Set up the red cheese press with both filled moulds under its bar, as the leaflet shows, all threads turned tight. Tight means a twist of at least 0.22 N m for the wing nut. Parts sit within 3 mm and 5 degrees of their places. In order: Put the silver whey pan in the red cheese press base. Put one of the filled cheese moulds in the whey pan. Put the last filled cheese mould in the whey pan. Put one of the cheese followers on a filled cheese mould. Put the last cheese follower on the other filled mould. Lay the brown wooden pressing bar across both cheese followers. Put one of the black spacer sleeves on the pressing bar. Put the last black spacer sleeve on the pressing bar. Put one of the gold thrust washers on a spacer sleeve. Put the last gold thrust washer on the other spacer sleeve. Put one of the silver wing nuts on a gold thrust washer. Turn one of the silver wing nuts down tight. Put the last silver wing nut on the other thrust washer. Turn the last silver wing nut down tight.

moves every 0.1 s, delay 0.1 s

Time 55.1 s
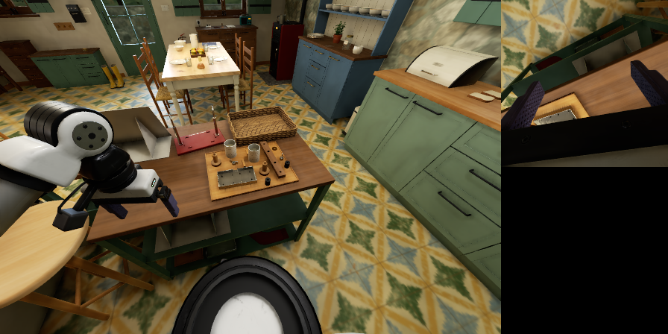C546 R441591300500600500400500497110e416559217

hold
B504501502
B514504509
B527509518
B540513526
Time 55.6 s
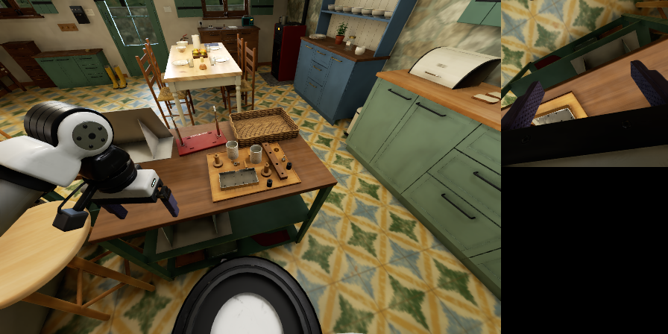C546 R441591300499600500400499497110e416560217

B551517532
B558519537
B561520539
B561520539
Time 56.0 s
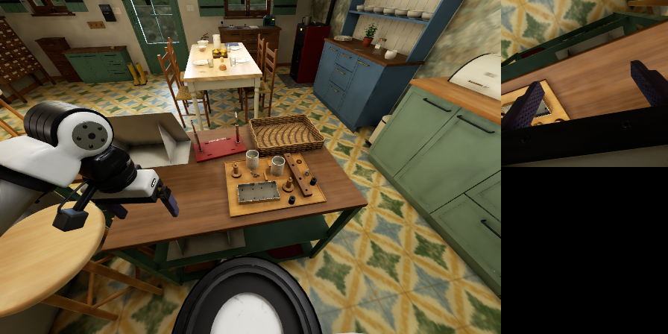C546 R441591300500600500400500497110e417559215

B557519537
B550517532
B539513525
B526509517
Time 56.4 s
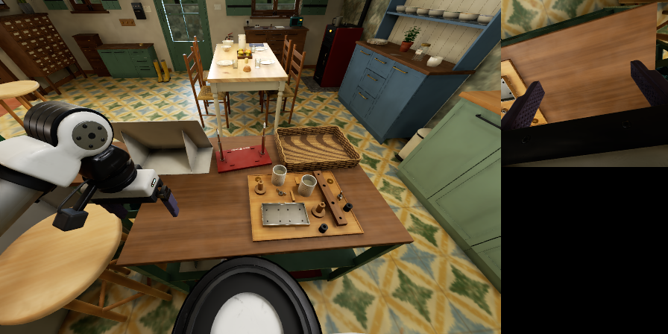C547 R441591300500600500400500497110e417559215

B512504509
hold
hold
hold
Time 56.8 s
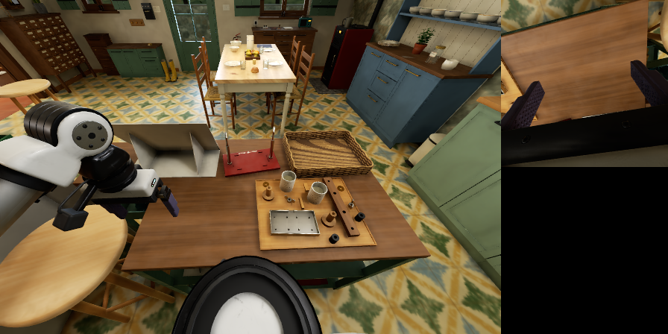C546 R441591300500600500400500497110e416559218

hold
hold
hold
R505495504e503485502
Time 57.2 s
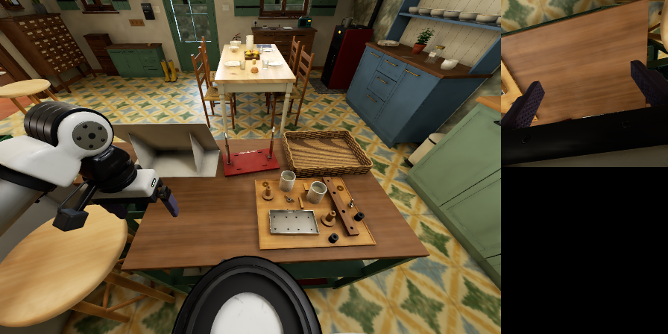C546 R441591300500600500400500497110e416559217

R511492511500498500500
R525498520500494500500
R537508527500488500500e496477534
R546517529500481500500e499471539
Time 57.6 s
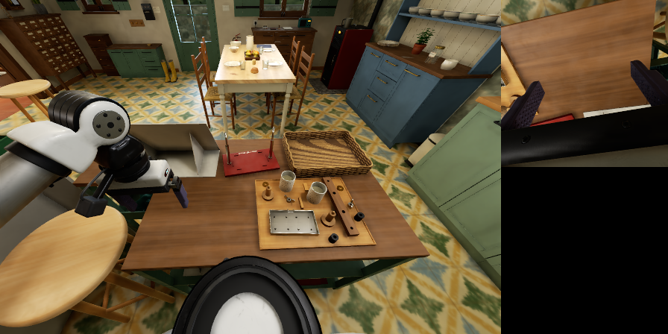C546 R448590306500600500400500491110e416553222

R550522527500474500500e499474544
R553525523501470500500e494491552
R554527520501468500493e493501558
R555529516501468499500e494510562
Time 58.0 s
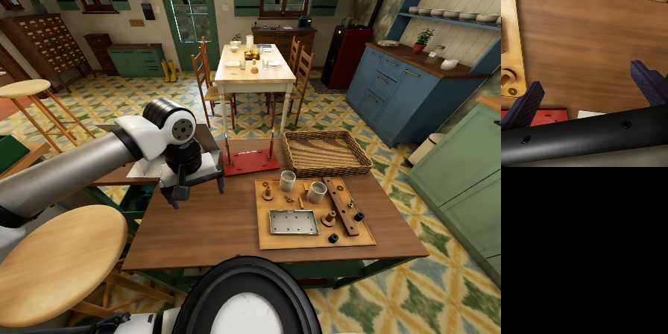C546 R468599316499600500410499456110e415544240

R555530513500468499500e498514566
R556530509500468499500e505510567
R556531507500468499500e512508567
R556531503501469500500e517505566
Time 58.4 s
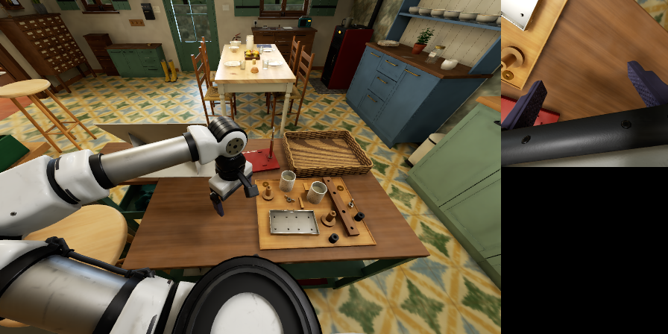C546 R490611320499600499439499421103e414547267

R555531501501469500500e526500565
R555532499501470499500e530509566
R554532499500472499500e535516565
R552532498500478499500e541515561
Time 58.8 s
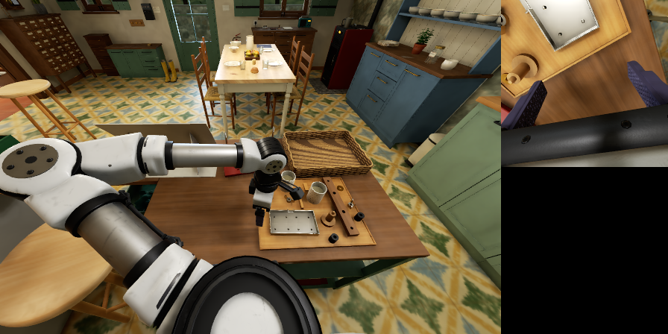C546 R512624320500600500478500403103e424549295

R547530498500484500500e542510552
R536524498501491500500
R524517500
R512508501
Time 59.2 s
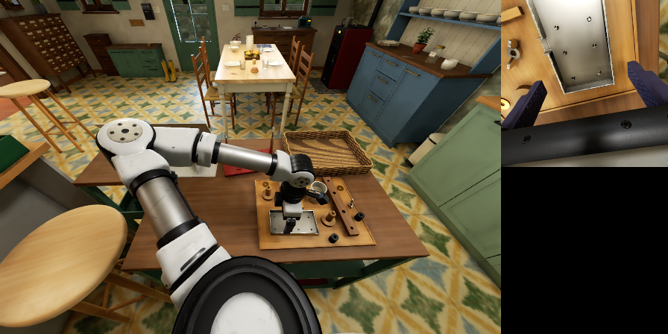C546 R529635319499600500498500400103e441553316

R504503501500500499500
hold
hold
R500511501
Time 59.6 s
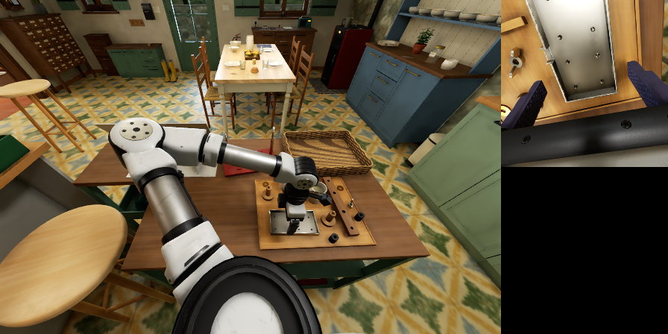C546 R531636320500600500498500400103e444555319

R501523501
R501528501
R500525500500500500460
R500516500500500500460
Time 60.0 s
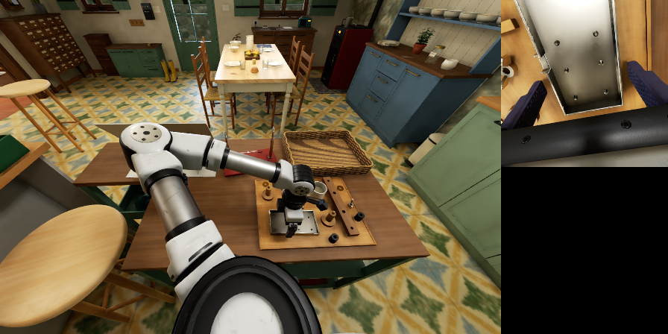C546 R532645320500600500498500400103e445558321

R500507500500500500460
hold
R500500500501500500460
R500500500500500500490
